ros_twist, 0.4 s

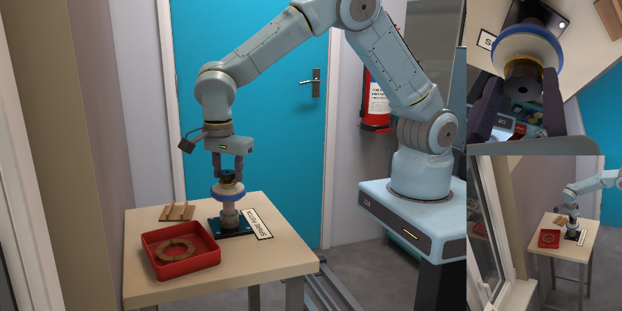R 619 25 136, 1 0 -100, 71 -70 1, 43. Camera 774 805 442, -22 -92 -32, -97 25 -4

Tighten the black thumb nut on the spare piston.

twist: {linear: {x: 0.010, y: 0.043, z: 0.001}, angular: {x: -0.02, y: 0.01, z: 2.25}}
gripper: {position: 0.043}
